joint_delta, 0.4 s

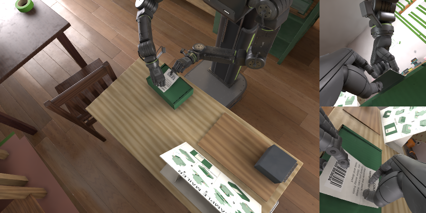R joints 46 27 -62 94 63 -60 -19, 488 -3 76, 0 0 -100, 31 95 0, 6, tips 13 26 103, 13 53 104, 6 37 61, -8 34 55, -18 33 49. L joints -3 11 -60 97 78 69 -78, 418 4 89, 91 8 -41, -41 -9 -91, 3, tips 14 -28 103, 14 -50 105, 6 -38 53, -8 -36 47, -18 -35 43. Torso joints 770. Base. Camera 774 475 1071, -18 -35 -92, -75 65 -11

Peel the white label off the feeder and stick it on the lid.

R499500499498500501498518t499488501i498512503m500500500r500500501l500500500 L480504489517485511494499t500499500i500501500m500500500r500500500l501501501 B500500500
